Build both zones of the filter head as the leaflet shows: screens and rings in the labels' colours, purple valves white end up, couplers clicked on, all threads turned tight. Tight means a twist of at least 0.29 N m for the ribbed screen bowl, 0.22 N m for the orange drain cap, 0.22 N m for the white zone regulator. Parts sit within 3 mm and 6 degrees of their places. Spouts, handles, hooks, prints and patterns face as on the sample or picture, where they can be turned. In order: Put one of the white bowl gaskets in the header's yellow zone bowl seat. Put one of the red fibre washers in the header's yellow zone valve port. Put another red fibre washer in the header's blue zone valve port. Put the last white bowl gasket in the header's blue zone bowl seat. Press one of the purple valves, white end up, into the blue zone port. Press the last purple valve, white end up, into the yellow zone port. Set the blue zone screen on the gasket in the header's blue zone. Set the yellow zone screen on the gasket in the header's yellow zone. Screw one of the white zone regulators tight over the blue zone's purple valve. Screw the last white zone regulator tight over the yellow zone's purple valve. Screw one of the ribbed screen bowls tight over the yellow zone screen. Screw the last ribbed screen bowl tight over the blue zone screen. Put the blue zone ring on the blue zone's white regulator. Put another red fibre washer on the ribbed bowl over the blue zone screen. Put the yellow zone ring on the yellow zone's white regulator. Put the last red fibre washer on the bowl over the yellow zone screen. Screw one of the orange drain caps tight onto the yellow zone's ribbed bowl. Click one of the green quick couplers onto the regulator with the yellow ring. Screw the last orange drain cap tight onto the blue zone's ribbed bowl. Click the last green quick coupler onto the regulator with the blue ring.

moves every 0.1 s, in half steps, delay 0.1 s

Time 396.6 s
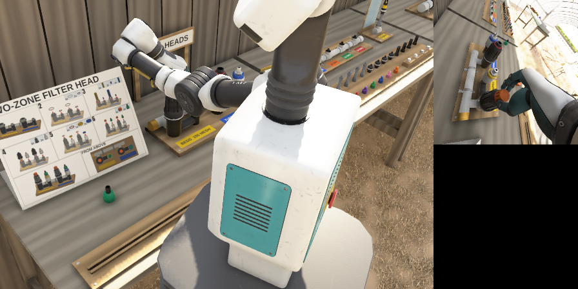C540 R481695549501600499593499537030t517524624i524568626m506569626r490543556l478542551e503650474

R503496497500426500500t498496500i500505500m500505500r500499502l500500502
R502498500500412502500i500503500m500502500r500498506l501498505
R502498500500402502500t500499500i500501500r500498504l500498503
R502496498500396500500r500497504l501498505
R502496498500396500500r500498503l500500503
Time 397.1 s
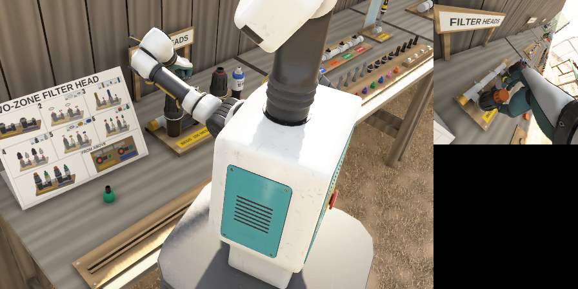C540 R481696549501600500541500591038t515520624i524573626m506573626r490541560l478540555e523670471

R499496496500394502500r500499503
R499496496500394502500r500500502l500500502
R501496496500394502500r500500502l501499502
R501494496498398502500r500500502l500500501
R499494496498404500500l500500501
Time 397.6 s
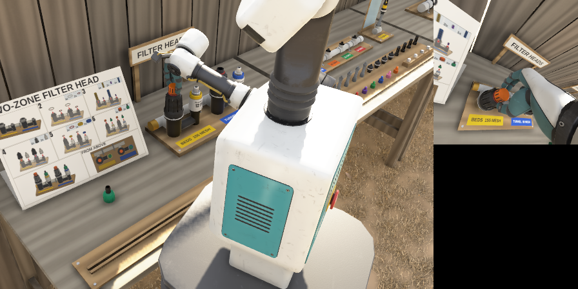C540 R481696549501600501447500585038t515521624i524573626m506573626r490539565l479539559e554669478

R500494498498408500500r500501501
R500496498498414502500
R502494500498420502500
R502496500498420502500
R502496500500418500500
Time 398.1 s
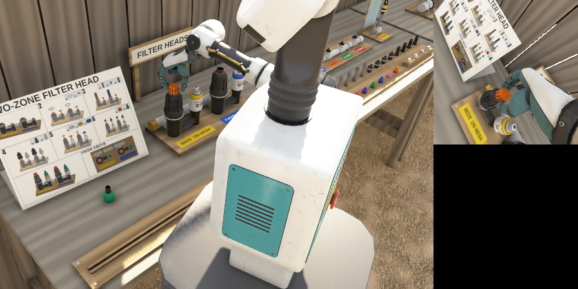C540 R482696549501600501402500520038t515521624i524573626m506573626r490540566l478539560e562655488

R500496498500420500500
R499496496500434502500
R499496494500446502500m500499500
R503496495500452500500
R503494497500454498500
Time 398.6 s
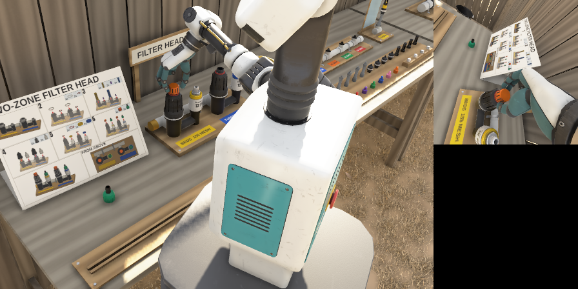C540 R481696549499600500409499459038t515521624i524573626m506573626r490540566l478539560e542651491

R501494496502462500500
R500494492502480500500
hold
R505496495
hold
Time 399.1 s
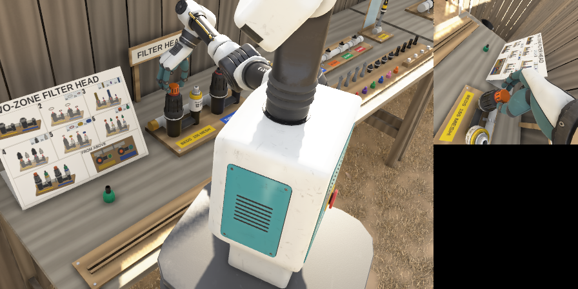C540 R481695549499600500420499440037t515521624i524573626m506573626r490540566l478539560e529643492

hold
R503496495500506500500t500505500i500494500m500494500
R505496495500512500500
R505496495500514500500t500505500i500494500m500494500
R505496497500518500500t500504500i500496500m500500499
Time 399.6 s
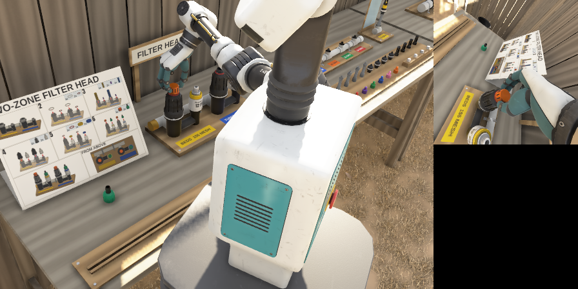C540 R481696549499600500416499446030t515524625i524568626m506570627r490540566l478539560e532646492

R506496499500534500500t501509498i499494498m500493497r500500499l501500499
R506496499502554500500t502519495i498490497m499488495r500500497l501500497
R503496497502562500500t503526491i498485495m499483494
R503496497500570500500t503524492r500500497
R503496497500578500500r500500497l500500498
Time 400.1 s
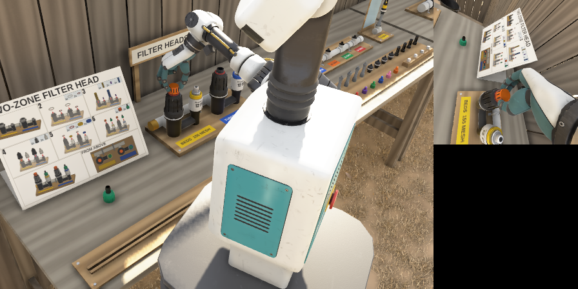C540 R482696549500600501402500482026t515528624i524568626m506570626r490540563l479540557e548652490

R503496497500582500500l500500498
R503496497500580502500r500500497l501501498
R502496500502582502500r500500497l501501498
R502496500502586500500
R504496499500590498500t501523492r500501498l500500498
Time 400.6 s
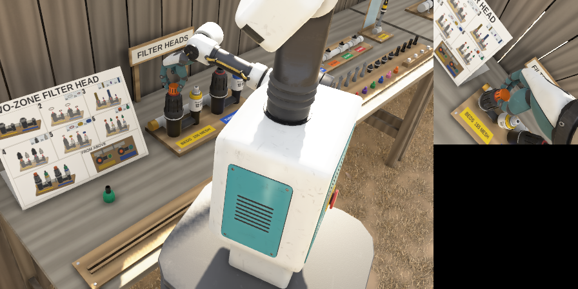C540 R481696549500600501416499554026t517527624i525568626m506569626r490540559l479541554e564657486

R504496499500596498500
R504496501502604500500
R504496501502606498500m500486495r499501499l500501499
R504496501502608498500
R504496501502608498500
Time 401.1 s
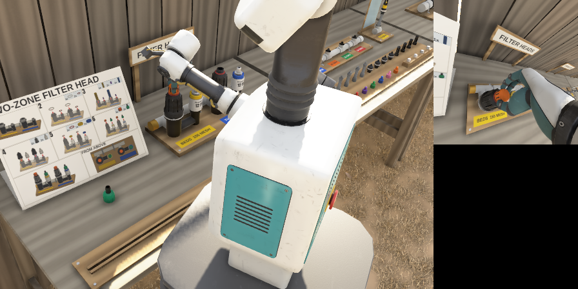C540 R481696549500600500490500600026t518526624i525567625m506568625r490541557l479541552e546671475

R506496499500606498500t499525491m500488495r500501499l500501499
R506496499500604498500
R506496499500600498500
R506494499502590498500
R505494497502570498500
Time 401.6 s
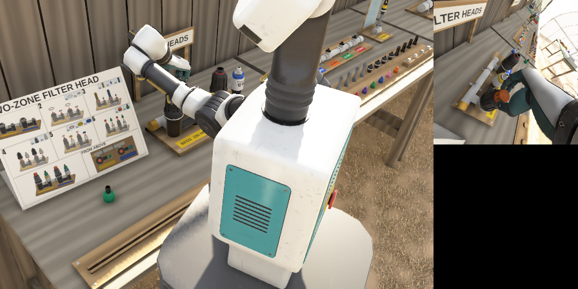C540 R481696549500600500575501566026t516525624i525565625m507567625r490542556l478542551e516665471

R505494497500550498500
R505494497498542498500
R505494497500540500500
R505494497500540500500
R505494497500528500500
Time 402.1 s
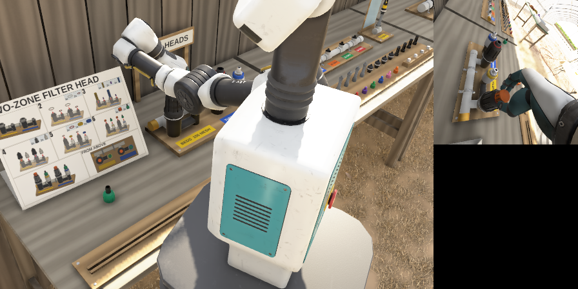C540 R481696550500600500596500526026t515525624i525565625m507567625r490542556l478542551e502649475

R505494495500512500500t503527491i497490497m499489496r500501499
hold
hold
R505494495500490500500t502520495i499492498m500492498
R505494495500478500500t500506499i500497499m500498499
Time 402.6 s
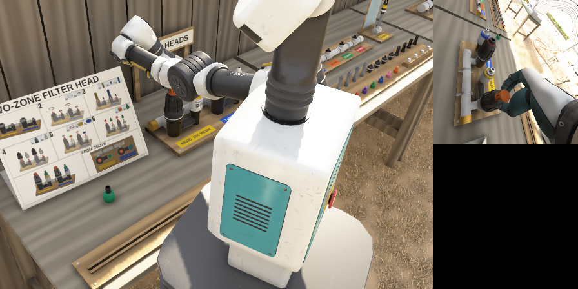C540 R481696550501600500598499518026t515525624i523565625m506567625r490543555l478542551e499641476

R505494497500462500500t499499500i501501500m500501500
R505496497498450500500t499497500i500503500m500503500
R505496495498444500500t499496500i500506500m500506500r500499501
R503496495500434500500t499497500i500506500r500500503l500499501
R502498498500418500500r500497505l501498505
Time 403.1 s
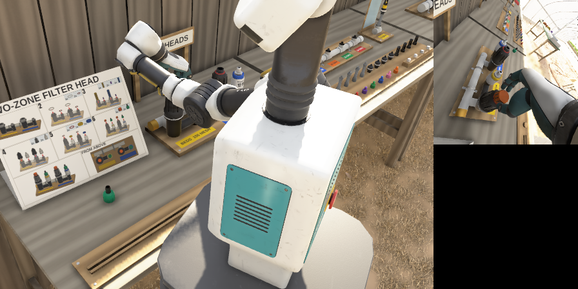C540 R481696549501600500579499561037t515520624i524571625m506573626r490542557l478542551e512662472

R502498498500406500500r500498507l501498506
R501496496500398500500t500501500r500499504
R501496496500396500500r500500502l500500503
R501496496500394502500r500500502l500500502
R501496496498392502500
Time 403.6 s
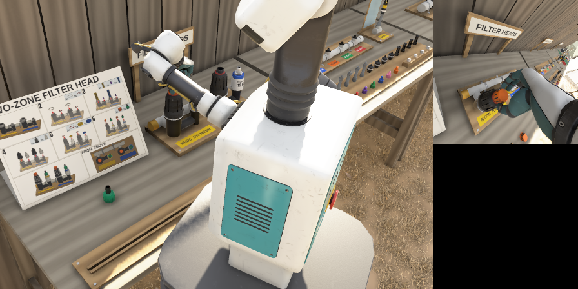C540 R482696549501600501499499600038t515520624i524573625m506574626r490540563l479540558e539673473

R501496496498394500500r500500502
R499496496498398500500r500500502l500499501
R499496496498402502500
R500494498498408502500
R502494500498416502500
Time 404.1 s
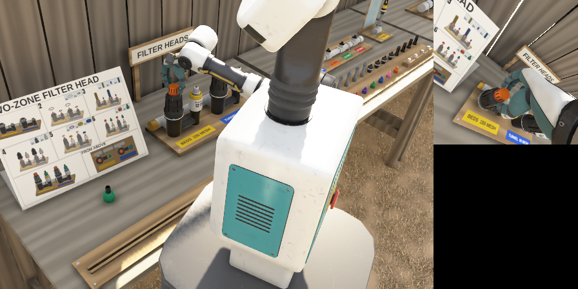C540 R482696549501600501424500565039t515520624i524573625m506574626r490540566l478539559e561663483

R502496500498420502500i499500500
R502496500498422502500
R502496500500420500500
R502496500500420500500
R499496496500428500500m501499500
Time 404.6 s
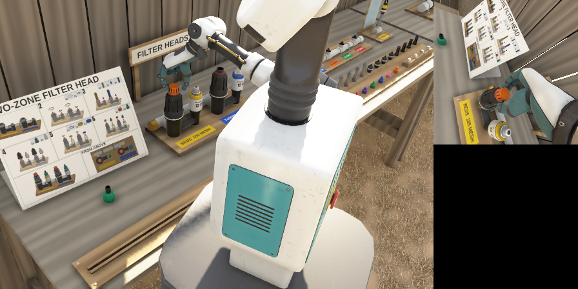C540 R482696549500600501400500496039t515520624i523574625m506574626r490540566l478539559e557654489

R501496494500442500500
R501496496500450500500
R503496497500454500500
R503494495500458500500
R503494493500472500500
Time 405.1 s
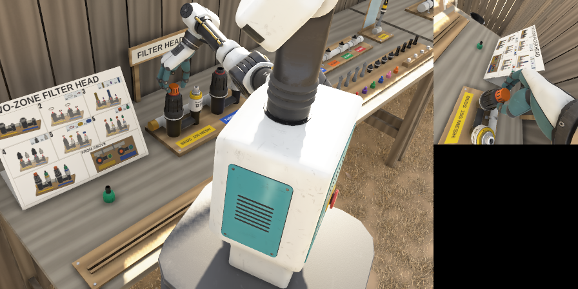C540 R482696549499600500415499448039t515520624i523573625m507574626r490540566l478539559e535647492

hold
hold
hold
R503496493
R501496494502502500500t500505500i500495500m500499500
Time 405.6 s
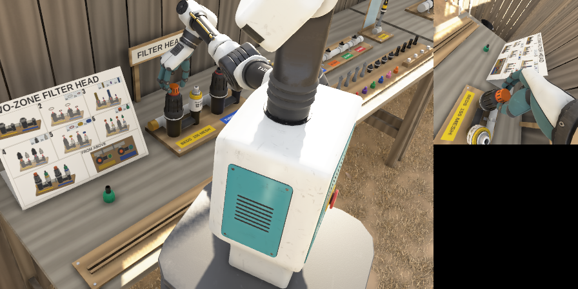C540 R482696549499600500419499441038t515520624i523573625m507573626r490540566l478539559e528642492

R501496494502506500500
R503494493500510500500t500505500i500495500
R505496493500512500500t500504500i501500500
R505496495500518500500t500504500i500501500
R503496497500536500500t500504500
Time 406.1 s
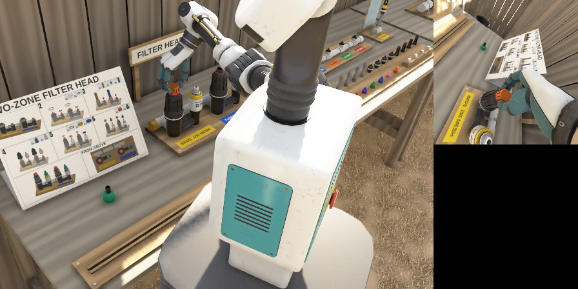C540 R482696549500600500415500447030t515526624i524570626m507573626r490540566l478539559e533646492

R502496498500554500500t501504499i500497499m499497499
R501496496500564500500t502513496i499491498m499490497r500501498l501500498
R501496496502570502500t503522492i498486496m499485495r500500497
R502496498502576502500t503524491i498485496m499484494l501500497
R502496498500582502500m500485495r500500497
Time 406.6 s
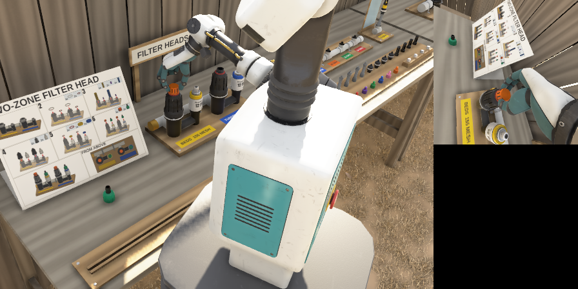C540 R482696548500600501400500498026t515529624i524569625m506572625r490540564l479539558e554654490

R500496500500582500500t502523492r500500497l501500497
R500496500502580500500r500500497
R500496500502586500500r500500497l500500498
R502496502502594500500r500500497l500500498
R502496502500600500500
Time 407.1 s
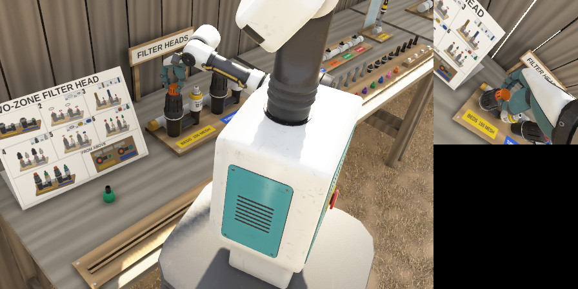C540 R481696548500600500427500568026t516529624i524569625m507572625r491540560l479539554e563660484

R503496503500604500500
R505496503502606498500t500524491r499501499l500501499
R504496501502606498500
R504496501500608498500
R506496501499606496500t498525491m499488496r500501499l500501499
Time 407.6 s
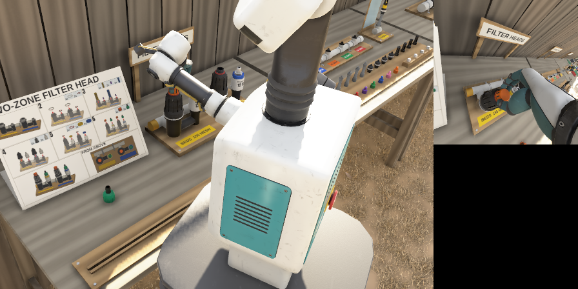C540 R481696549499600500514500599026t518528624i524568625m507570625r490541558l479540552e538673473

R508496500499604496500
R508496498499598496500
R508494498500588498500t498526491i498489497m499490496r500501499l500501499
R507494496500566498500
R509494496500548498500
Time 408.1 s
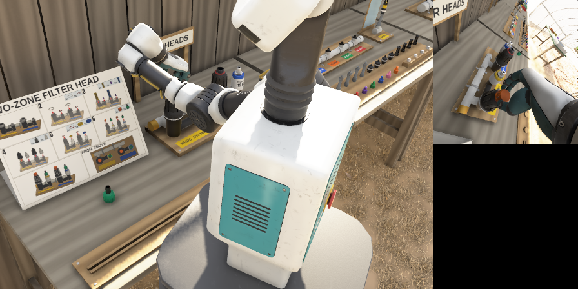C540 R480696550500600500585501553026t516527624i524567625m506569625r490542556l478541551e511661472

R509494496500542498500
R507496494500540498500
R507494494500538498500
R509494494498524498500
R508494492498510500500
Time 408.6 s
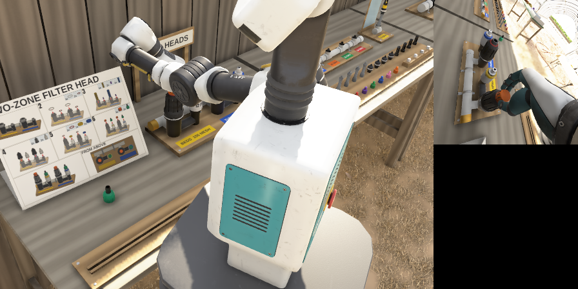C540 R480696550501600500598499520026t514527624i524566625m506569625r490542556l478542551e500644476

hold
hold
R505494493500500500500
hold
Rt502527490i499490497r500501500
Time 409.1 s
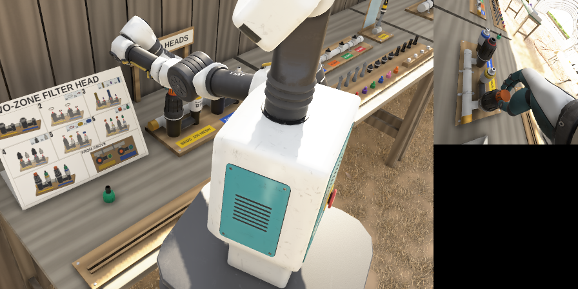C540 R480696550500600500599500517026t514527624i524566625m506570625r490542556l478542551e499641476

hold
Rt501525492i499491498m500490497
R506494492498492498500t500511497i499496499m500495498
R508494492498482498500t500499500i499500500m500501500r500499500
R509496494498468500500t500497500i500502500m500502500
R506496492498452500500t499496500i500504500m500505500
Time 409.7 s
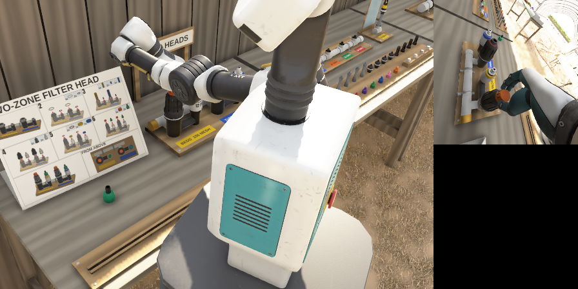C540 R480696550501600500597499523028t515526624i524567625m506570625r490543556l478542551e500645476

R505496493498444500500t498495500i500506500m500504500r500499502l500499501
R503498493498438500500m500501500r500499506l501498505
R501498496500424500500t499497500l500498504
R499498496500408500500t501500500l500500505
R501496496500398500500r500500502l500499504
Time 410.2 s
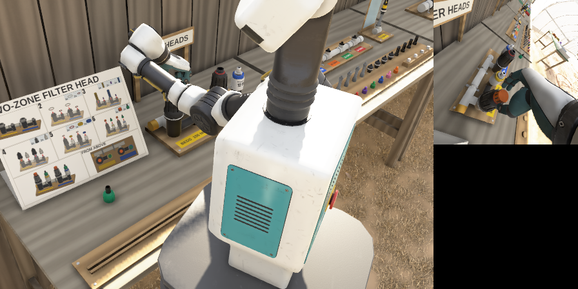C540 R481696549500600500572500569040t514519625i524573625m506574625r490541561l479540554e514664471

R501496496500396500500r500500502l501499504
R501496496500396500500
R501496494500396500500r500500502
R501496494500396500500r500500502l500500501
R501496496498394502500
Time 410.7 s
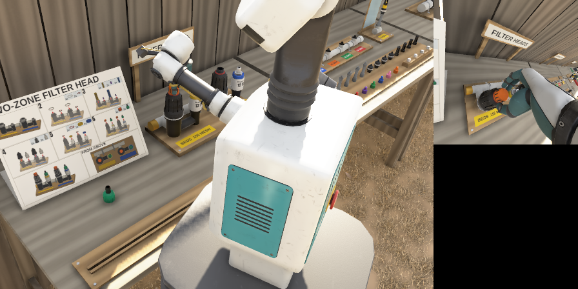C540 R482696549502600501485499599039t515520624i524573625m506573625r490541564l479539559e544672474

R501494496498400502500
R501494496498406502500
R499496496498412502500
R500496498498418502500r500500501
R502494498498420500500
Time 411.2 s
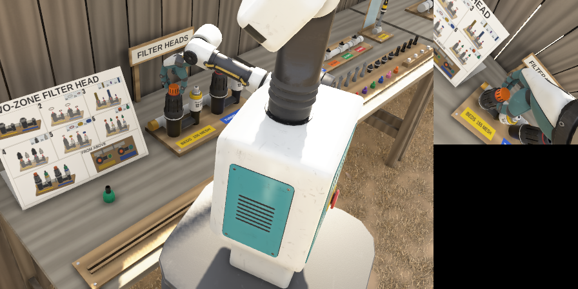C540 R482696548501600502413500549040t515520625i524574625m506574625r490541565l479539560e564658485

R504494499498420500500
R502496500498418500500
R502496498500424500500
R501496494500434500500
R503496495500444500500
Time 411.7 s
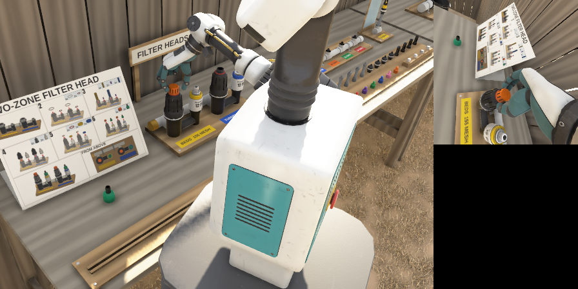C540 R482696548500600500402500479040t515520624i524574625m506574625r490541566l479539560e550653490

R503496495500446500500
R501494494502456500500
R501494494502476500500
hold
hold
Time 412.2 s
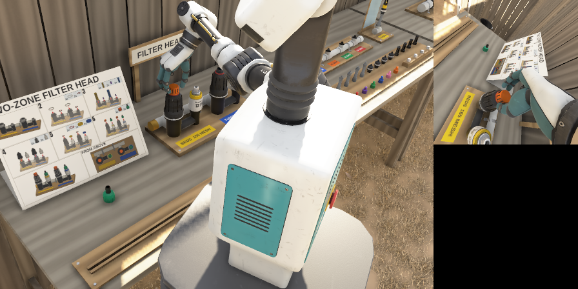C540 R482696548499600500419499441039t515520624i524574625m506573625r490541566l479539560e531645492

hold
hold
R501496496500506500500t500505500i500496500m500495500
R501496496500510500500
R502496498500514500500t500505500i500496500m500495500
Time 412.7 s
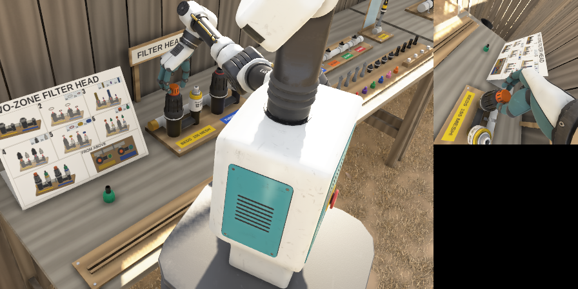C540 R482696548499600500418500442037t515520625i524573625m506573625r490541566l479539560e531645492

R503496497500518498500t500505500i500496500m500501500
R504496499500536498500t500505500i500496500
R504496499500554500500t500505500i500496500
R502496498500564502500t500505499i499498500m500495499
R502496498500572500500t501514496i498492498m499489497r500500497l500501498
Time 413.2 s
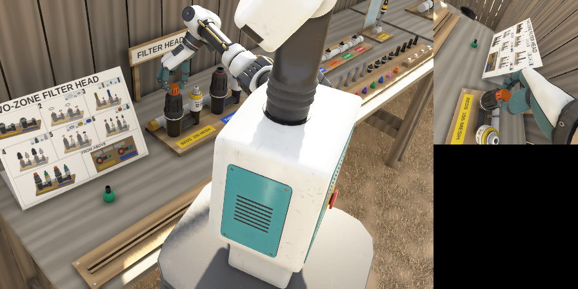C540 R482696549501600500406500466029t515527625i524569626m507574626r490541566l479539560e543651491

R500496498500578500500t502522492i498486496m499484495l501500497
R500496498500580500500t502524491i498485495m499484494l501500497
R500496500502582500500r499500497l501501497
R502496502502582500500l501500497
R502496502502586500500r500500497l500500498
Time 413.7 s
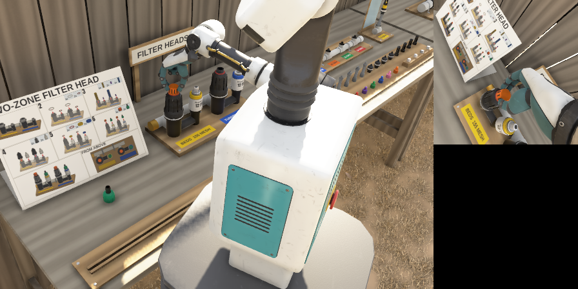C540 R481696548501600499406501535025t516530624i524568625m506572625r490541563l479539556e563656487

R503496503502592500500r500500497l500500498
R505496503502598500500
R505496503502602498500m500486495r500501497l500501498
R505496505502606498500
R507496503502608498500
